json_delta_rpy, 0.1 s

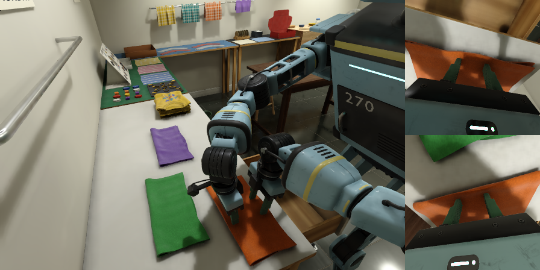R 561 -1 806, -15 1 -99, 1 -100 -1, 51. L 467 1 805, 15 1 -99, -2 100 0, 51. Base. Camera 739 343 1349, -25 -79 -56, -94 33 -5

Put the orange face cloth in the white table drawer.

{"right": {"position": {"x": -0.5, "y": -0.1, "z": -4.2}, "rotation": {"roll": -0.2, "pitch": 0.2, "yaw": -0.2}}, "left": {"position": {"x": 0.1, "y": -0.1, "z": -3.5}}}
